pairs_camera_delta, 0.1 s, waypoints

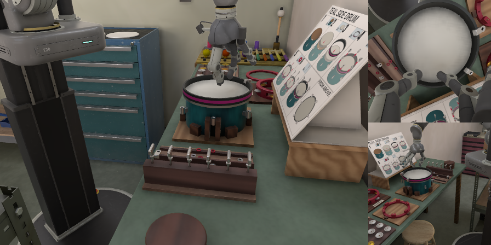R 132 -151 861, 7 86 51, 65 -43 62, 33, tips 0 -29 176, 30 125 157, 0 27 178, -30 125 157. Base. Camera 468, -2 -88 -47

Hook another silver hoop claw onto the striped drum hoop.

position x=-41 y=+19 z=-32 rotation rx=-0.3 ry=-3.3 rz=-1.2 thumb thumb_x=+0 thumb_y=+0 thumb_z=+0 index index_x=+0 index_y=+0 index_z=+0 middle middle_x=+0 middle_y=+0 middle_z=+0 ring ring_x=+0 ring_y=+0 ring_z=+0 | base forward=+0 left=+0 turn_left=+0.0
